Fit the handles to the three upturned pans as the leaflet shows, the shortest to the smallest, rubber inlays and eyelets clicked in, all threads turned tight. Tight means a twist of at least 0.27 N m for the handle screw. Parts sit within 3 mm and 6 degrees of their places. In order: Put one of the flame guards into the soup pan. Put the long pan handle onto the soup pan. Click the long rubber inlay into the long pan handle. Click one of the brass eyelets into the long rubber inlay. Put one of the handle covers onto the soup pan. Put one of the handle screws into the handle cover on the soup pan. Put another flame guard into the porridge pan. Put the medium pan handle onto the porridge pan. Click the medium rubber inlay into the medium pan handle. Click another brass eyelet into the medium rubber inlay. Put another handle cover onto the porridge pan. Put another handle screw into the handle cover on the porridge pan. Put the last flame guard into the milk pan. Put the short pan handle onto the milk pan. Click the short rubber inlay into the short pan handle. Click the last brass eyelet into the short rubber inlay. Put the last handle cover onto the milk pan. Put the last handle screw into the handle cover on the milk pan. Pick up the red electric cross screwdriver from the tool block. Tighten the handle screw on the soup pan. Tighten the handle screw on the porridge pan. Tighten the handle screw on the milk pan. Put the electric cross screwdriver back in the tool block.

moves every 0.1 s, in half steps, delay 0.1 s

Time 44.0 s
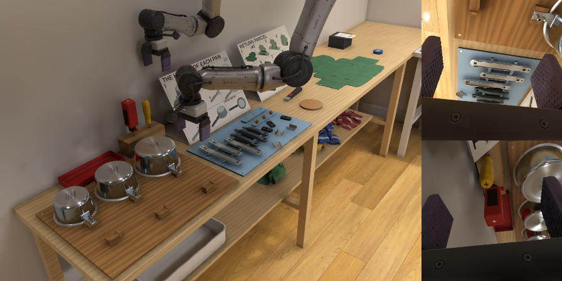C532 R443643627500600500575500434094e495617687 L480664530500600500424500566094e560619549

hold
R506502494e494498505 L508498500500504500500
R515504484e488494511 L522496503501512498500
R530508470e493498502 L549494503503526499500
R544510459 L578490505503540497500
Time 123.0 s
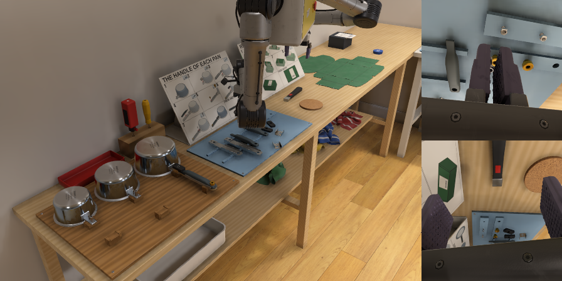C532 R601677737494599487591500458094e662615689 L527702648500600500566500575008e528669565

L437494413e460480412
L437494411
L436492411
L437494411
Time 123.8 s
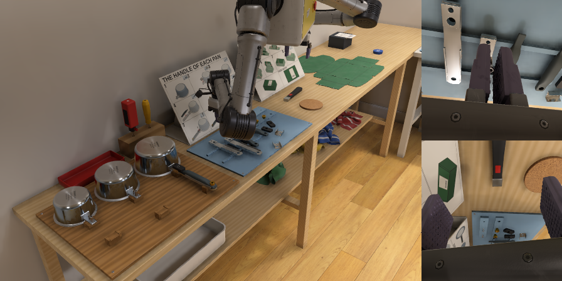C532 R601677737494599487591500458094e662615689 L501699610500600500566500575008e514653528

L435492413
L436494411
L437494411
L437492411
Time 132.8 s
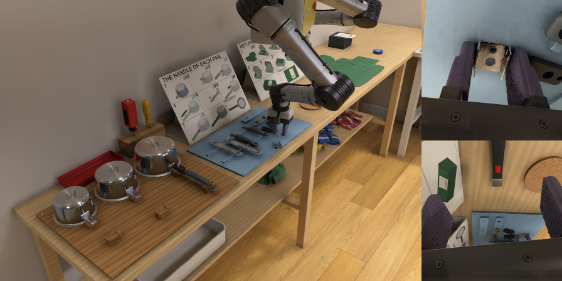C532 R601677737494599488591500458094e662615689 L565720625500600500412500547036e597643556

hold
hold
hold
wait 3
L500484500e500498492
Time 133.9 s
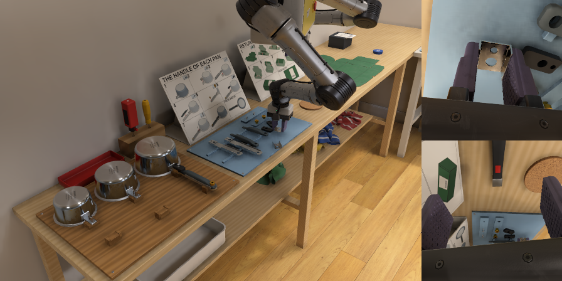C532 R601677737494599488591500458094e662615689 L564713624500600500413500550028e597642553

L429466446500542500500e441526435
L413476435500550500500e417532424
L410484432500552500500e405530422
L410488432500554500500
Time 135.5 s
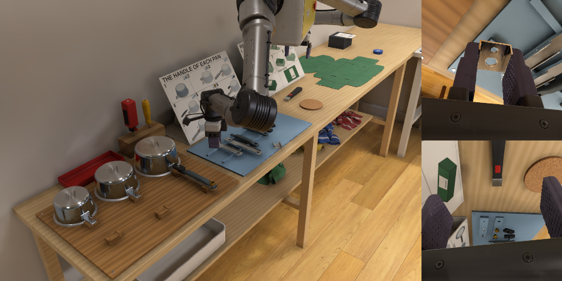C532 R601677737494599487591500458094e662615689 L495700571500600500520500598028e524628499

L410490432500528500500
L412490433500526500500
L412490433500524500500
L410490432499522502500
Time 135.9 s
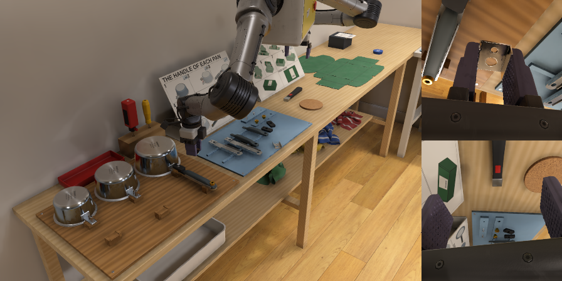C532 R601677737494599487591500458094e662615689 L474698555500600500543500590028e509611493

L410490432499520502500
L413490431500518500500
L413492431500516500500
L410492432500514500500
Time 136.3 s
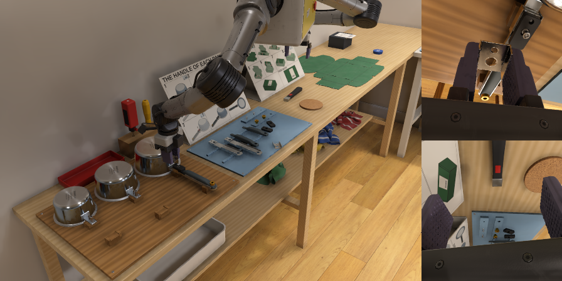C532 R601677737494599488591500458094e662615689 L457696542500600500554500584028e504605492

L412494433497514501500
L415498436497512501500
L424506443500512500500
L442514457500510500500
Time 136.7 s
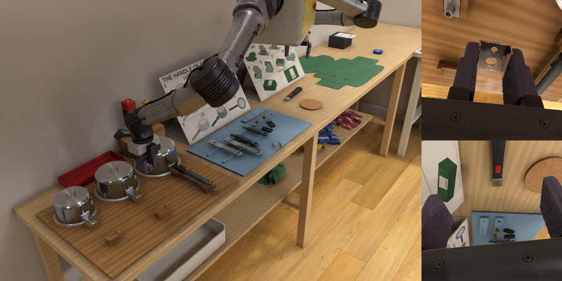C532 R601677737494599488591500458094e662615689 L438695528500600500562500579028e500606494

L463520472
L481522486
L494518494
L500510500
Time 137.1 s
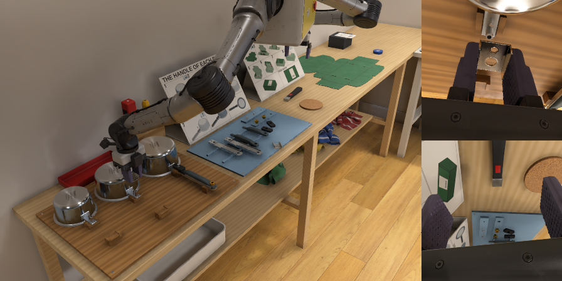C532 R601677737494599488591500458094e662615689 L429698521500600500565500576028e497613498

L502504501500502500500
hold
hold
L501516496
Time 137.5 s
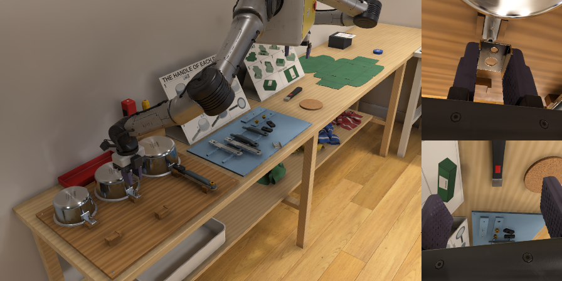C532 R601677737494599488591500458094e662615689 L429700521500600500566500575028e497614499

L502530494
L503538499
L502536501
L500528500
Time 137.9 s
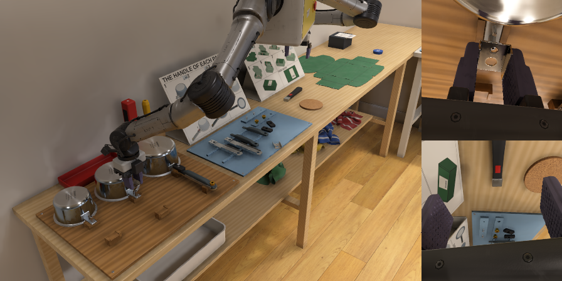C532 R601677737494599488591500458094e662615689 L430705520500600501566499575028e498618501

L500518500
hold
hold
hold
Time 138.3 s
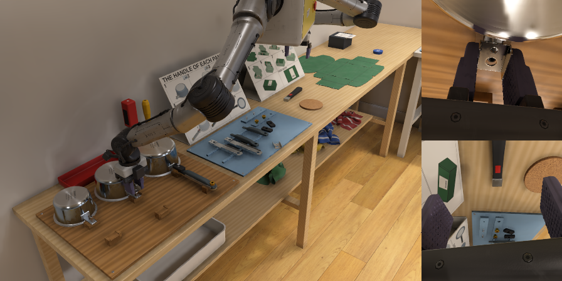C532 R601677737494599488591500458094e662615689 L430709520500600500566500575028e497621502

L500500500
L499504502
hold
L500504500
L500506500
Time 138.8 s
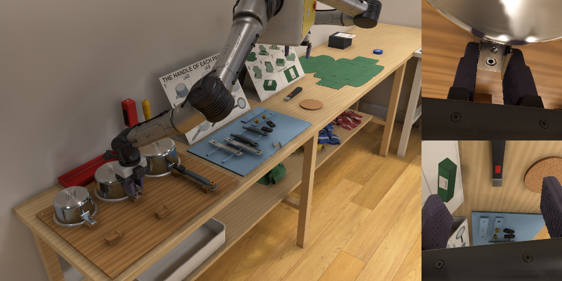C532 R601677737494599488591500458094e662615689 L430710520500600500566500575028e497621503

L500510500
L500512500
L500512500
L500510500
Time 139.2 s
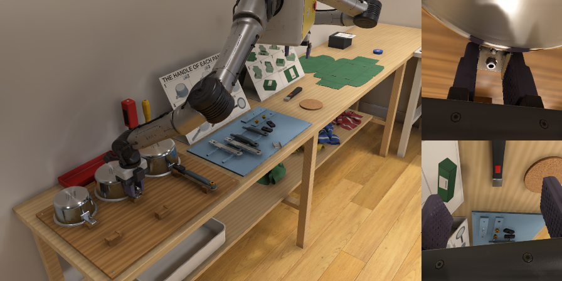C532 R601677737494599488591500458094e662615689 L430712520500600500566500575028e497623504

L500512500
L500512500
L500510500
L500506500
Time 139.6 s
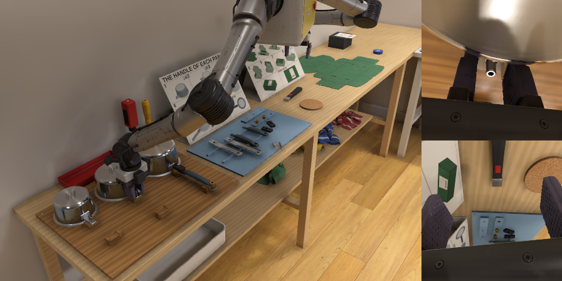C532 R601677737494599488591500458094e662615689 L430714520500600500566500575028e497625505

hold
hold
L500502500
L500502500500500500510
L500502500500500500509
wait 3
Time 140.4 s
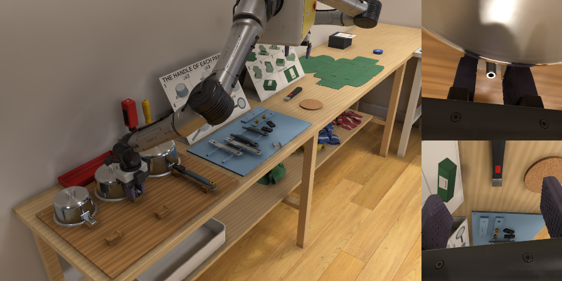C532 R601677737494599488591500458094e662615689 L429715520500600500566500575029e497625505

hold
L500496500
L500482500
L500468500
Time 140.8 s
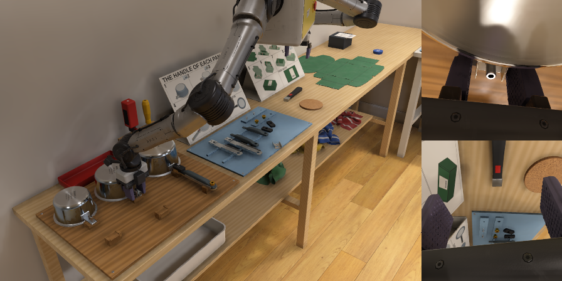C532 R601677737494599488591500458094e662615689 L430714520500600500566500575037e497624505

L508454502
L519450512
L545458529
L569472547
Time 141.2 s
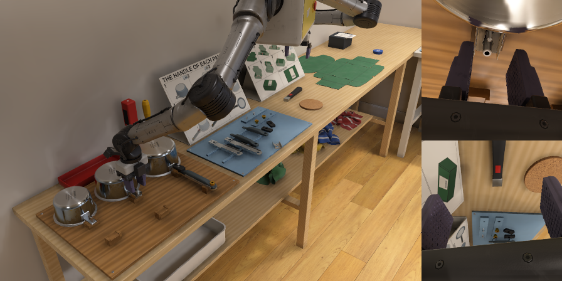C532 R601677737494599488591500458094e662615689 L431706521500600500566500575037e498618500

L587484556
L590492560
L592498560
L590500561
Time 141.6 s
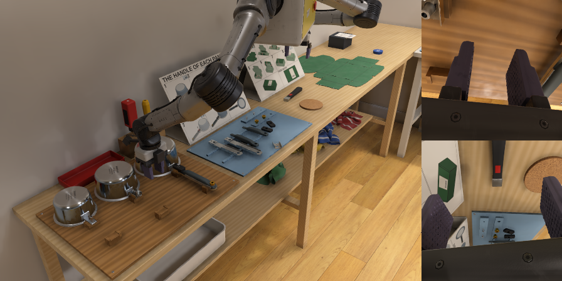C532 R601677737494599488591500458094e662615689 L450701534500600500566500575037e504607493

L589500563
L586500567
L585502570
L582502574
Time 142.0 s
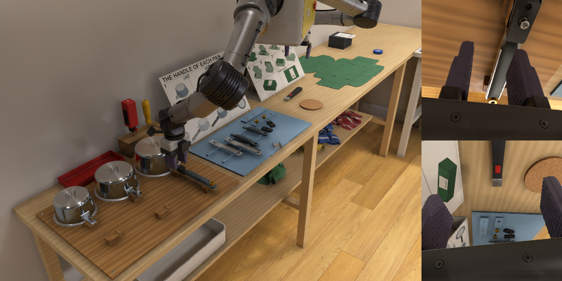C532 R601677737494599488591500458094e662615689 L466701545500600500566500575037e507608492

L579502575
L576500578
L571500581500502500500
L568502584
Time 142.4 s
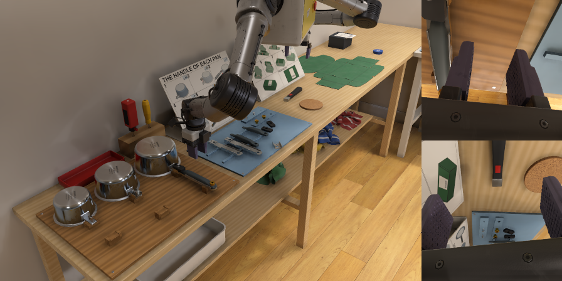C532 R601677737494599488591500458094e662615689 L483702561500600500566500575037e513618495

L565502587
L563500589
L559502592
L559504592501502498500
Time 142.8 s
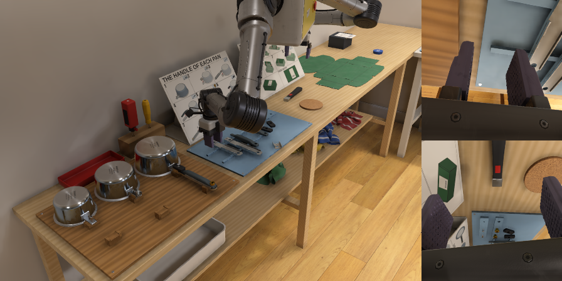C532 R601677737494599488591500458094e662615689 L497702580500600500566500575037e521635504

L558508591
L554512588
L544522572
L534528552
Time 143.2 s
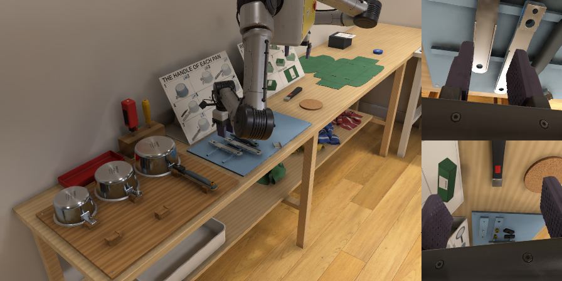C532 R601677737494599488591500458094e662615689 L510704601500600500567500574037e530653523

L519530527
L506526508
L500516500500502500500
hold
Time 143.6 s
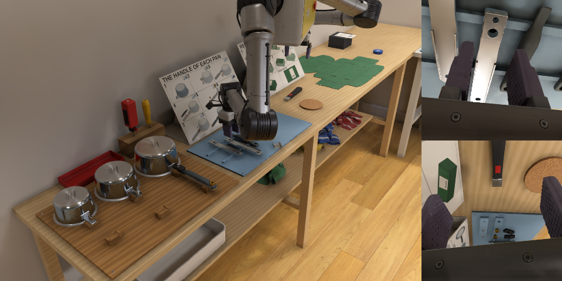C532 R601677737494599488591500458094e662615689 L514709606500600500567500574037e532656527

L500500500500500500500
hold
L501500496
L510504488
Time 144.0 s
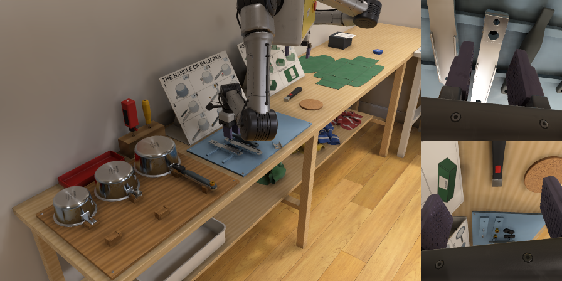C532 R601677737494599488591500458094e662615689 L514710606500600500567500574037e532655527

L523510480
L537518468
L543524461
L538528466
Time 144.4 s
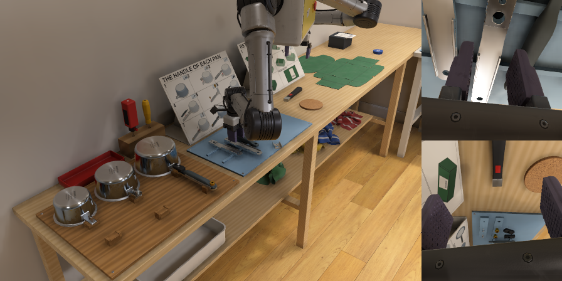C532 R601677737494599488591500458094e662615689 L519713601500600500567500574037e535653523

L524526478500498500500
L511522491
L503516497
hold
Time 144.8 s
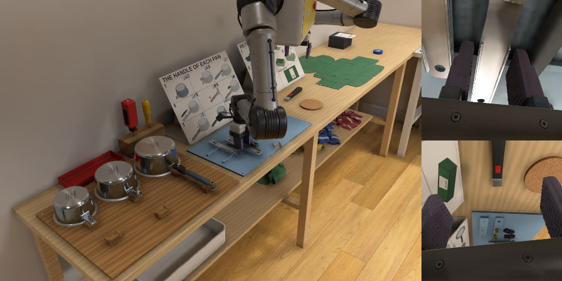C532 R601677737494599488591500458094e662615689 L524718597500600500567500575037e538650519

hold
L500500500500500500463
hold
L500502500
hold
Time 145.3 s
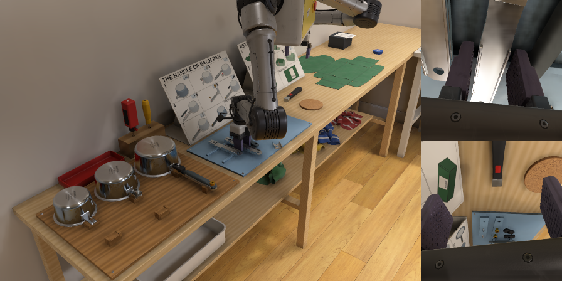C532 R601677737494599488591500458094e662615689 L524718597500600500567500575030e538651519

hold
hold
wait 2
L500484500
L499466497
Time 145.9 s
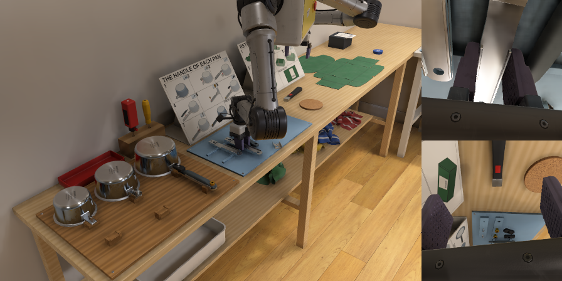C532 R601677737494599488591500458094e662615689 L524719597500600500567500574028e538651519

L493454489
L484448476
L469454451
L457466424
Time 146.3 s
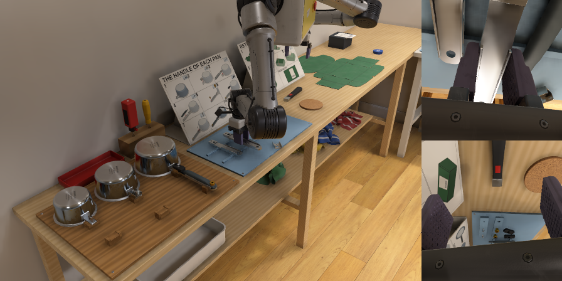C532 R601677737494599488591500458094e662615689 L522710595500600500567500575028e537648516

L448478411
L445484407
L445488407
L445490407
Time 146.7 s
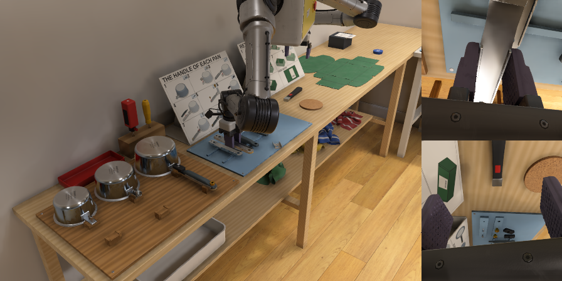C532 R601677737494599487591500458094e662615689 L511704575500600500567500574028e525627498

L442492411
L437492413
L432492414
L432490416500498500500
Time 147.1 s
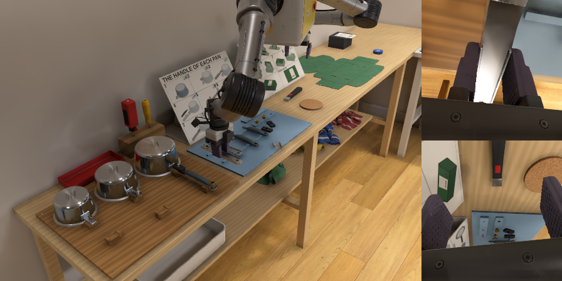C532 R601677737494599487591500458094e662615689 L498703556500600500567500574028e513607490

L429490419
L426490422
L423492426
L419492429
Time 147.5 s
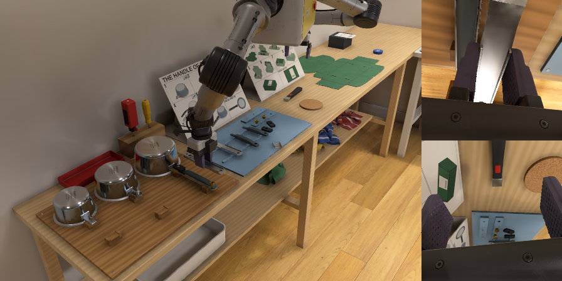C532 R601677737494599487591500458094e662615689 L485701541500600500566499575028e505595489

L416492432497500501500
L414490433
L413492435
L411494437
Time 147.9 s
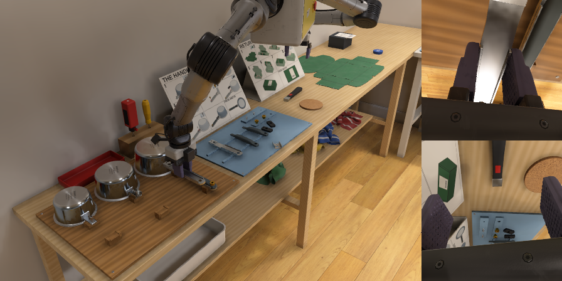C532 R601677737494599488591500458094e662615689 L465699525500600500566500575028e499587490

L412498439
L415504442
L431516453500500500500
L452528466
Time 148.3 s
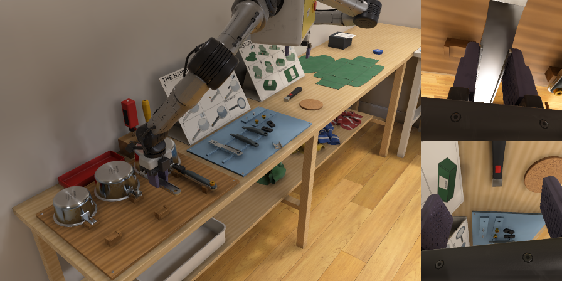C532 R601677737494599488591500458094e662615689 L447700512500600500566500575028e500597491

L476538482
L494540494
L500532500
L502520501
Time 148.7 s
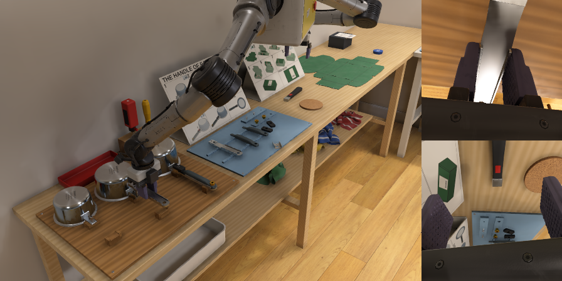C532 R601677737494599488591500458094e662615689 L443706509500600500566500575028e502606493

hold
L500502500
hold
hold
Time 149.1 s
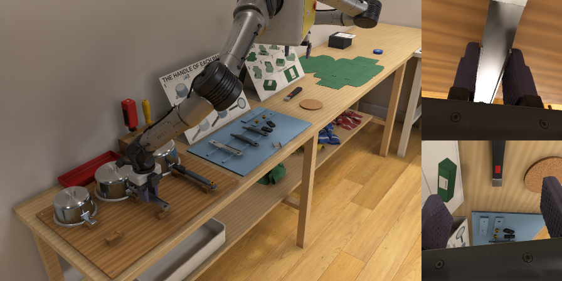C532 R601677737494599488591500458094e662615689 L443709509500600500566500575028e502609494

hold
hold
L498502499
hold
L500504500
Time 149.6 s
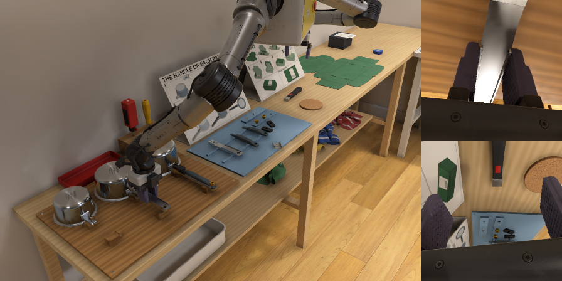C532 R601677737494599488591500458094e662615689 L443710509500600500566500575028e502610495

hold
L500504500
L498506499
L500510500
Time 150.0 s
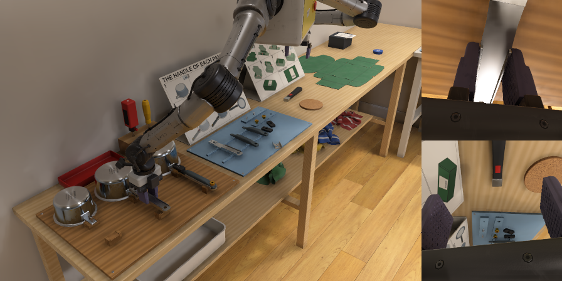C532 R601677737494599488591500458094e662615689 L443711509500600500566500575028e502610495

L500510500
L500510500
L501510498
L501510498
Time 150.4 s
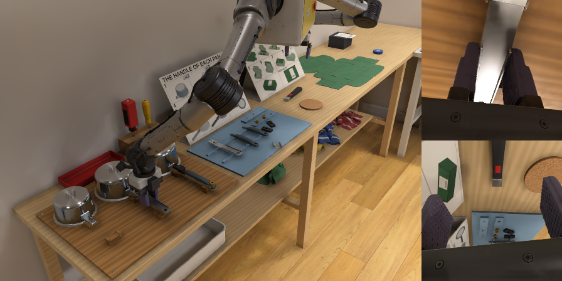C532 R601677737494599488591500458094e662615689 L443713509500600500566500575028e502613496

L500506500
hold
L498500499
hold
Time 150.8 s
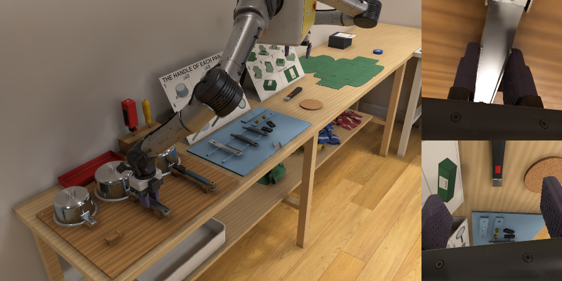C532 R601677737494599488591500458094e662615689 L443714509500600500566500575028e502614496

hold
L500500500500500500510
L500500500500500500509
hold
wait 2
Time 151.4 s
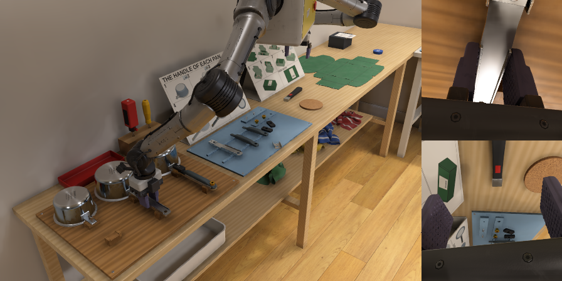C532 R601677737494599488591500458094e662615689 L443714509500600500566500575036e502614497

hold
L500498500
L500484500
L503466503
L516452515
